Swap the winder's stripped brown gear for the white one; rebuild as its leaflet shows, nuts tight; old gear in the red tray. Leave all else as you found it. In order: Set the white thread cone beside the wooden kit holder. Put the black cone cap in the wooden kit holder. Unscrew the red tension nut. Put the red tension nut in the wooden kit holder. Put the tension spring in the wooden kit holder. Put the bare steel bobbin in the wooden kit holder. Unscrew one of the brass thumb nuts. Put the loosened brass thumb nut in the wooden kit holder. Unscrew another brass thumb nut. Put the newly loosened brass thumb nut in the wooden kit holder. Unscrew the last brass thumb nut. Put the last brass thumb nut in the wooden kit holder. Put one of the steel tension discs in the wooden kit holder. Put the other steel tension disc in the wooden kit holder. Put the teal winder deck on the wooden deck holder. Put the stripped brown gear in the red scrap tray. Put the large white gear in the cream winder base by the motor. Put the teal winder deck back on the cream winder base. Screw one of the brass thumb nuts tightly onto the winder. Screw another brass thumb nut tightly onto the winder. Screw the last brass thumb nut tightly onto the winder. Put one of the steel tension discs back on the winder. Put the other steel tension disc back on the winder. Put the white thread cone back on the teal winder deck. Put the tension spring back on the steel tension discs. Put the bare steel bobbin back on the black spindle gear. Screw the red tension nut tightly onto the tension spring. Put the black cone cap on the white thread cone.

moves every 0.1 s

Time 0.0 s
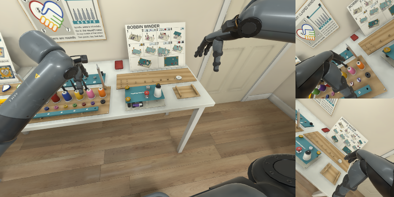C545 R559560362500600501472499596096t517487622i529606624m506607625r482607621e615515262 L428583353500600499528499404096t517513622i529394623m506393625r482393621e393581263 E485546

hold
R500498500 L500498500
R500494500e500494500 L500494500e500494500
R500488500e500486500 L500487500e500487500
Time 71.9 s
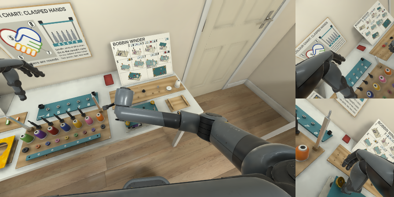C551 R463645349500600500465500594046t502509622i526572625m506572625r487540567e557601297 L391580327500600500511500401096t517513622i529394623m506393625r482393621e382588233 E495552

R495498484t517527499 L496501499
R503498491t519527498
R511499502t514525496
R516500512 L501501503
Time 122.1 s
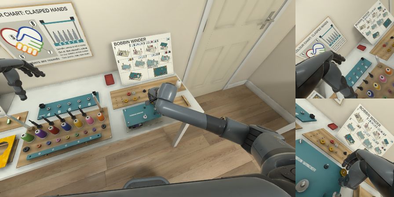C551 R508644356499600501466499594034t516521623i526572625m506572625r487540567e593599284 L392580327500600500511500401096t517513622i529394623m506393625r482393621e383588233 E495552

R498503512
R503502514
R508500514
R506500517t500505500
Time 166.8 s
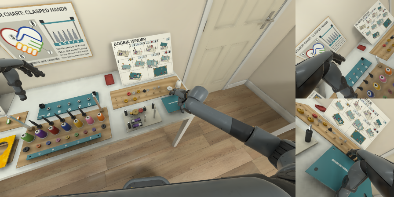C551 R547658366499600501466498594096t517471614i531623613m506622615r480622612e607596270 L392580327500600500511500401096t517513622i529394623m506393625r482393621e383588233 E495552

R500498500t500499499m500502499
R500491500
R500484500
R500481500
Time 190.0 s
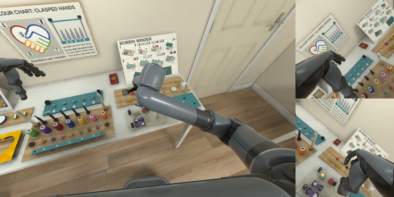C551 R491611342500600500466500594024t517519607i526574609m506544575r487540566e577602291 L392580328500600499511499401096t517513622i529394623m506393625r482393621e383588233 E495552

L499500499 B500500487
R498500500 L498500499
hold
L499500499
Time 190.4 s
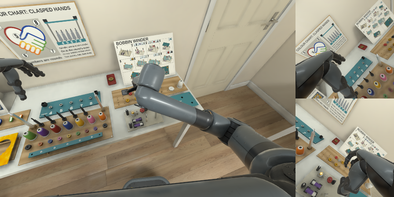C551 R491611342500600500466500594024t517519607i526574609m506544575r487540566e577602292 L392580327500600500511500401096t517513622i529394623m506393625r482393621e383588233 E495552

hold
hold
hold
R508505508t500496500i501504500
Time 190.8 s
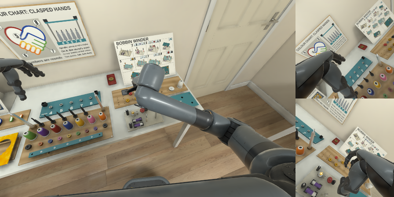C551 R491611343500600501466499594024t517518607i526574609m506544575r487540566e577602292 L391580327500600500511500401096t517513622i529394623m506393625r482393621e383588233 E495552

R517510517
R525515525i500503500
R530518530
R532520532500500501500
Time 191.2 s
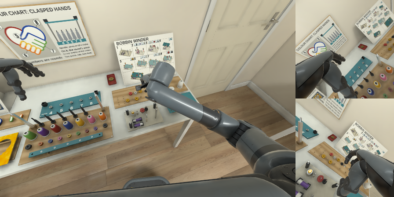C551 R502618355500600500466500594029t517515608i527578609m506544575r487540566e583601289 L391580327500600500511500401096t517513622i529394623m506393625r482393621e383588233 E495552

R532520533
R532520533500501501500
R532520532
R532520532
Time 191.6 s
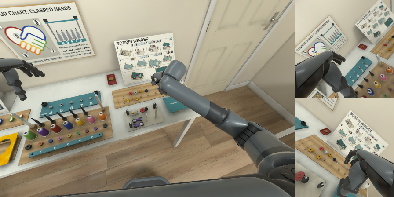C551 R516627369499600500467500594029t517515608i527578609m506544575r487540566e589600287 L392580327500600500511500401096t517513622i529394623m506393625r482393621e383588233 E495552

R532520532500500501500
R533519533
R532519533
R532520532
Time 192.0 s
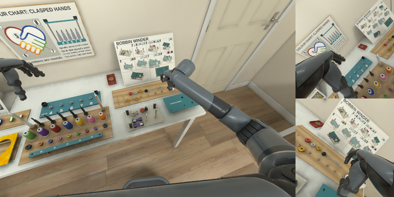C551 R530636384498600499467500594029t517515608i527578609m506544575r487540566e591597288 L391580327500600500511500401096t517513622i529394623m506393625r482393621e383588233 E495552

R531521532
R529523530501501501500
R525526525
R516527516
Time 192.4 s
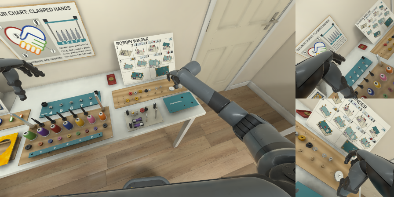C551 R541645396497600499468500595029t517515608i527578609m506544575r487540566e589595292 L391580327500600500511500401096t517513622i529394623m506393625r482393621e383588233 E495552

R507525507500500500500
R501515502
R499504500
hold
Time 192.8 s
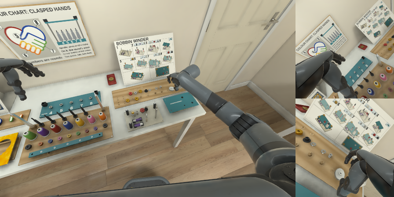C551 R543652398497600499468500595029t517515608i527578609m506544575r487540566e586596292 L392580327500600500511500401096t517513622i529394623m506393625r482393621e383588233 E495552

hold
hold
R500508502501500498500
R501516503501500497500
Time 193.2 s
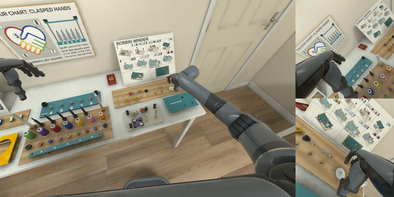C551 R543654398499600500468500595029t517515608i527578609m506544575r487540566e586597293 L391580327500600500511500401096t517513622i529394623m506393625r482393621e383588233 E495552

R500517503
R500514502
R501512500
R500509499
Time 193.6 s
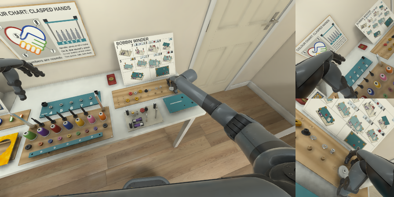C551 R543660399499600500468500595029t517515608i527578609m506544575r487540566e583598293 L391580327500600500511500401096t517513622i529394623m506393625r482393621e383588233 E495552

R500505499
hold
hold
Rt500503500i500498501
Rt500505500i500495500
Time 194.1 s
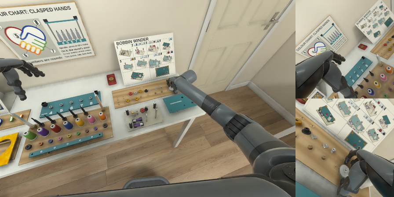C551 R543661399499600500468500595027t517516608i527577609m506544575r487540566e582598293 L391580327500600500511500401096t517513622i529394623m506393625r482393621e383588233 E495552

hold
Rt500504500i500495500
Ri500495500
Rt500502500i500495500
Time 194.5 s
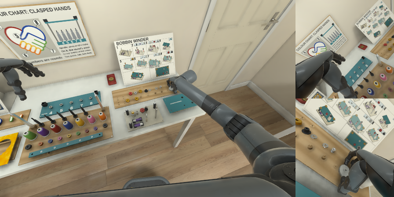C551 R543661399499600500468500595020t517521608i526571609m506544575r487540566e582598293 L391580327500600500511500401096t517513622i529394623m506393625r482393621e383588233 E495552

Rt500499500i500500501
Rt500500499i500499499m500500499
Rt500504498i500496498m500500497r500500498
Rt501506499i500494498r500500497
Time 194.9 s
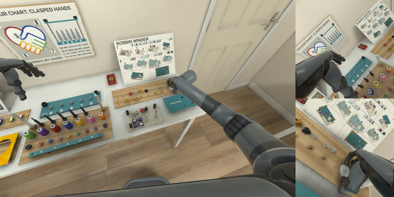C551 R543661399499600500468500595019t517521607i526569608m506544573r487540565e582598293 L391580327500600500511500401096t517513622i529394623m506393625r482393621e383588233 E495552

Rm500500497
Rt501507499i500493498m500500497r500500497
Rm500500497r500500497
Rm500500497
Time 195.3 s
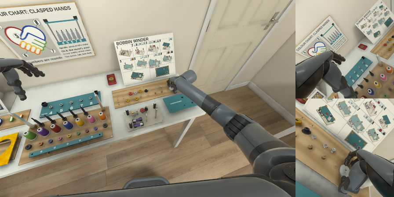C551 R543661399499600500468500595018t517522608i526569608m506544569r487540561e582598293 L391580327500600500511500401096t517513622i529394623m506393625r482393621e383588233 E495552

Rm500500497r500500497
hold
R500495500m500500497r500501497
R500490500
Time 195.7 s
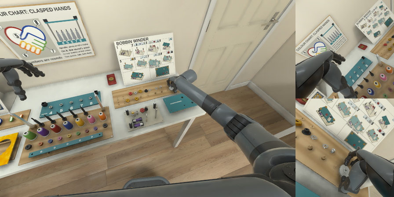C551 R543660399499600500468500595017t517522608i526569608m506544566r487540558e583598293 L391580327500600500511500401096t517513622i529394623m506393625r482393621e383588233 E495552

R501487500e507495501
R500487500m500501498r500501499
R500487500
R499487500
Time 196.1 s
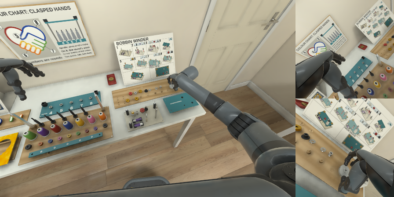C551 R543654399499600500468500595018t517522608i526569608m506545564r487542557e585596293 L391580327500600500511500401096t517513622i529394623m506393625r482393621e383588233 E495552

R498482498r500501499
R493476494
R483478484
R471483473
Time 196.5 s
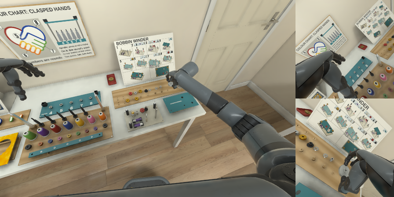C551 R539646395499600500468499595018t517522608i526569608m506545564r486542556e588596292 L391580327500600499511500401096t517513622i529394623m506393625r482393621e383588233 E495552

R465489468
R463492466
R462494465
R462494466
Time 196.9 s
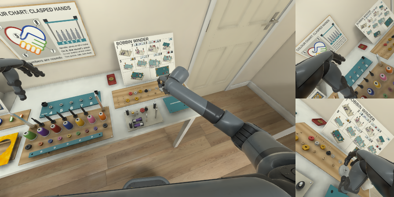C551 R522641378499600501468499595018t517522608i526569608m506545564r486542556e588601286 L391580327500600499511499401096t517513622i529394623m506393625r482393621e383588233 E495552

R462494466e493509494
R462494466e491508496
R463494466
R462494465
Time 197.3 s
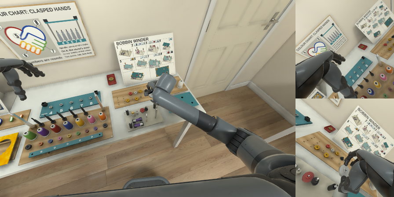C551 R505639363499600500468499595018t517522608i526569608m506545564r486542556e584605284 L391580327500600500511500401096t517513622i529394623m506393625r482393621e383588233 E495552

R463494466
R464496467
R466504469
R471514473
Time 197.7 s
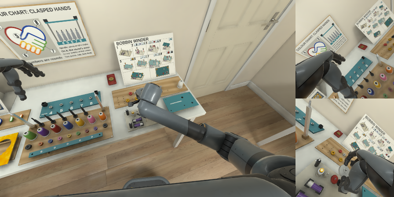C551 R490639349499600500468500595018t517522608i526569608m506545564r486542556e576610282 L392580327500600500511500401096t517513622i529394623m506393625r482393621e383588233 E495552

R483523484
R494525494e499504495
R500516499
R501505501
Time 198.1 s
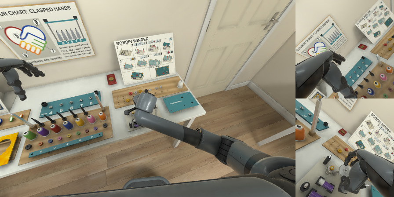C551 R487647346500600500468500595018t517522608i526569608m506545564r486542556e574612279 L391580327500600500511500401096t517513622i529394623m506393625r482393621e383588233 E495552

hold
hold
hold
hold
hold
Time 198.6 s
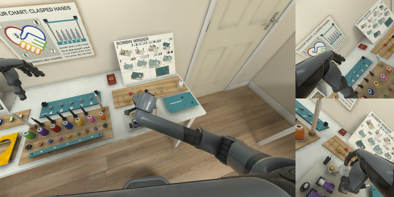C551 R487647346499600500468500595018t517522608i526569608m506545564r486542556e574612279 L391580327500600500511500401096t517513622i529394623m506393625r482393621e383588233 E495552

R496501498
R492503496
R493505497
R497506499
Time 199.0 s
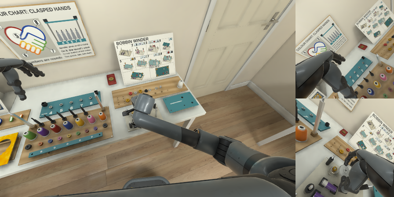C551 R485648345499600500468500595018t517522608i526569608m506545564r486542556e573612279 L392580327500600500511500401096t517513622i529394623m506393625r482393621e383588233 E495552

R500507500
R501507500
hold
R500501500
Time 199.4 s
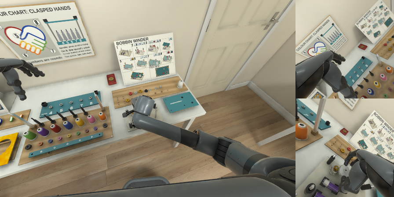C551 R485651345499600500468500595018t517522608i526569608m506545564r486542556e572613279 L391580327500600500511500401096t517513622i529394623m506393625r482393621e383588233 E495552

hold
hold
R501504500
R501508500
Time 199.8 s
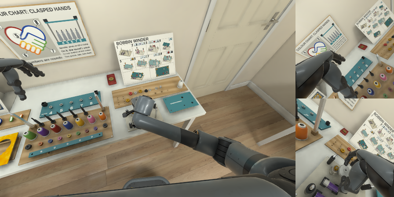C551 R484651345499600500467500595018t517522608i526569608m506545564r486542556e572613279 L391580327500600500511500401096t517513622i529394623m506393625r482393621e383588233 E495552

R501509500
R500508500
hold
hold
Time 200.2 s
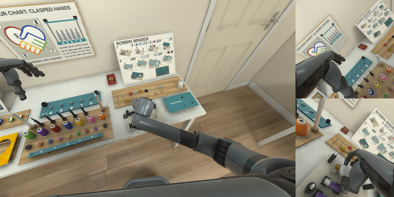C551 R485654345500600500468500595018t517523608i526569608m506545564r486542556e572613278 L391580327500600499511500401096t517513622i529394623m506393625r482393621e383588233 E495552

R500500499
hold
Rt502505499i500494499
Rt501502500i500498500
Rt500499500i500501500
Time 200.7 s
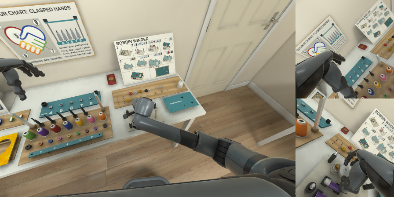C551 R485654345499600500468500595018t517523608i526570609m506545564r486542556e572613278 L391580327500600500511500401096t517513622i529394623m506393625r482393621e383588233 E495552

Rt500498500
Ri500501499
Rt500497500i500502500
Rt500495500i500506500m500500502r500499502
